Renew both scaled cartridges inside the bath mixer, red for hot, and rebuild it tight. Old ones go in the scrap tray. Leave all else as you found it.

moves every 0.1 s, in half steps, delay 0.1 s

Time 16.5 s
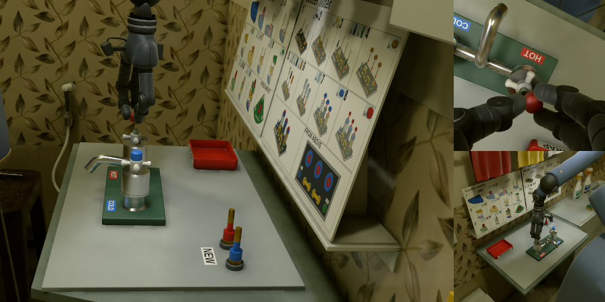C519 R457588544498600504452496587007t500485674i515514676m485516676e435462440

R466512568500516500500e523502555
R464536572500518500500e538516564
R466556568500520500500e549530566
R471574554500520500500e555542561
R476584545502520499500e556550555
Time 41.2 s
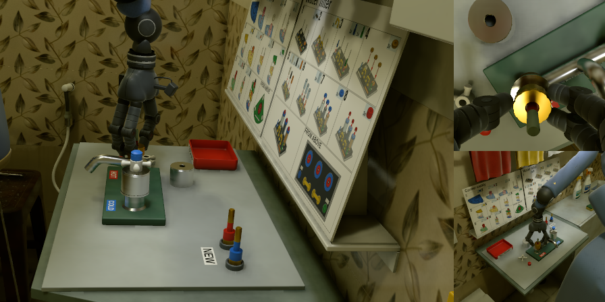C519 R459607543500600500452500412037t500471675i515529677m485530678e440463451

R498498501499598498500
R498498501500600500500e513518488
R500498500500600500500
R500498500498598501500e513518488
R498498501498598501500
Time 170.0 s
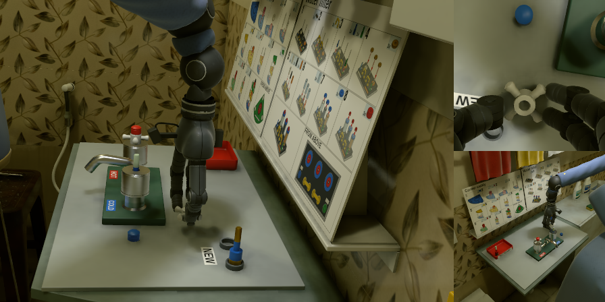C519 R492617486499600500477500597030t500473676i515526678m485526678e435490403

R498520501499508498500
R497512502500506500500t500510497i500492498m500491498
R498506504t500504499i500497499m500497499
Rt500499500i500501500m500501500
Rt500498500i500502500m500502500
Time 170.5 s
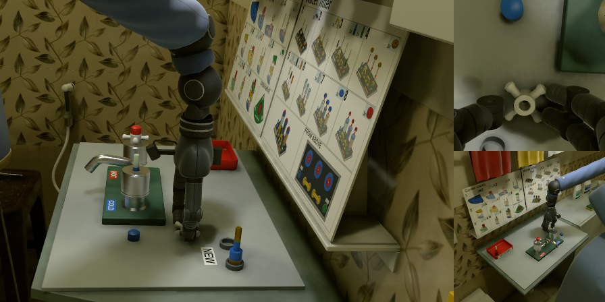C519 R492623486500600500486500599030t500473676i515526678m485526678e438495402

Rt500497500i500504500m500503500
Rt500496500i500504500m500504500
Rt500495500i500504500m500506500
Rt500495500m500507500
Rm500506500
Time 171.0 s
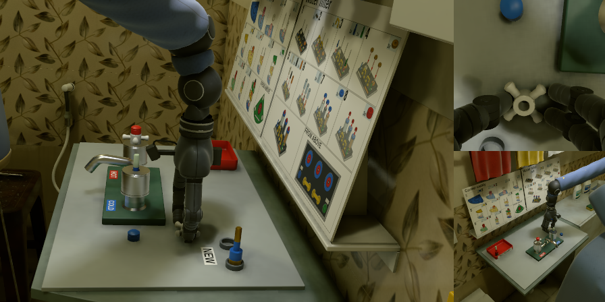C519 R492624486500600500486500599039t500468677i515531678m485529678e438495402

Rt500499500
hold
hold
R498480501
R498460501t500496500i500505500m500506500
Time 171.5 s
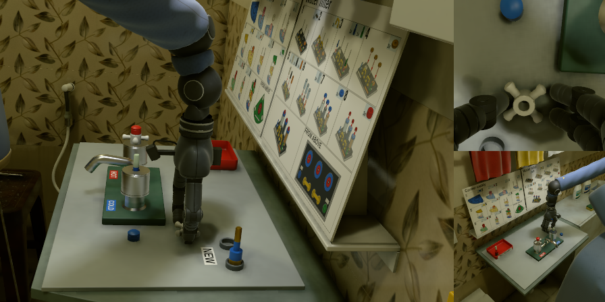C519 R492623486500600500486500599045t500465677i515532678m485535678e438495402

R495436504t500492500i500509500m500507500e478466501
R489420508m500506500e472458503
R478408517m500503500e466452505
R465410523
R451416531
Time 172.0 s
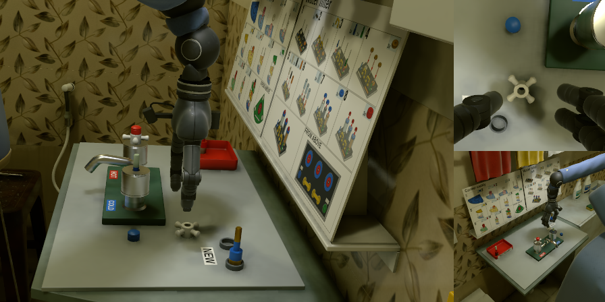C519 R489605488500600500486500599060t500458677i515541678m485541678e431485402

R439428538
R431446544e477466510
R429464545e483472510
R434488542e494486509
R443510535
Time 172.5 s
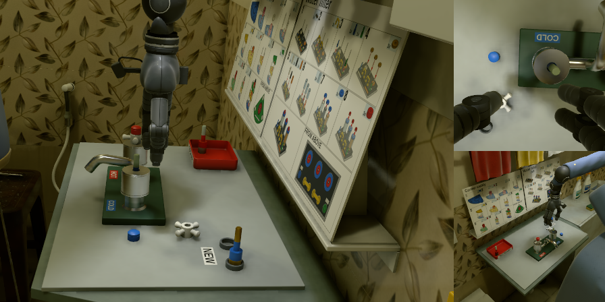C519 R473590498501600500486500599061t500458677i515541678m485541678e423475404

R459532525
R472548519
R484556512
R492556506t500504500i500496500m500496500e527530500
R497542502t500505500i500495500m500495500
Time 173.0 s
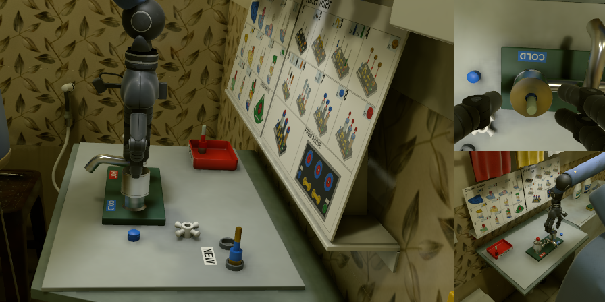C519 R465601502500600500486500599060t500458677i515541678m485541678e428478406

R498524501t500501500i500499500m500500501
R498510501t500504499i500497499m500497499
Rt500501500i500498500m500498500
R497498502t500506499i500496499m500495499
Rt500502500i500498500m500498500
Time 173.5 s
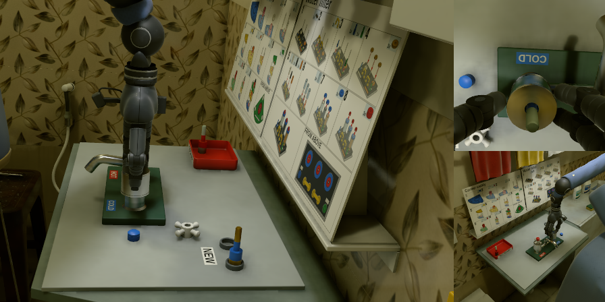C519 R465607502500600500486500599051t500463676i515536678m485537678e431481406

Rt500504500i500496500m500496500
Rt500499501m500501501
Ri500496500m500501500
Rt500503500i500499500m500498500
Rt500510497i500495499m500493498
Rt500516496i500492498m500489498
